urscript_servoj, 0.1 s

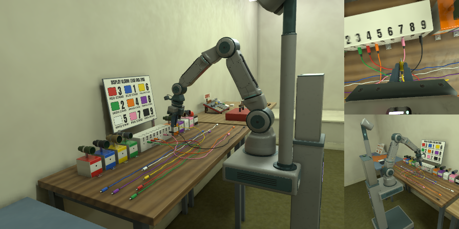R joints -2 18 -1 112 -1 35 4, 561 4 119, 25 -2 -97, -5 -100 0, 11. Torso joints 485. Base. Camera -228 1177 440, 55 -81 -18, -83 -55 -5
servoj([-0.0361, 0.3207, -0.0248, 1.9591, -0.0195, 0.6093, 0.0766])
rq_move(231)
set_torso([0.485])
set_base([0.000, 0.000, 0.0000])

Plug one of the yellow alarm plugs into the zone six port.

servoj([-0.0240, 0.4429, 0.0154, 1.8931, -0.0006, 0.5533, 0.0091])
rq_move(254)
set_base([0.000, 0.000, -0.0001])
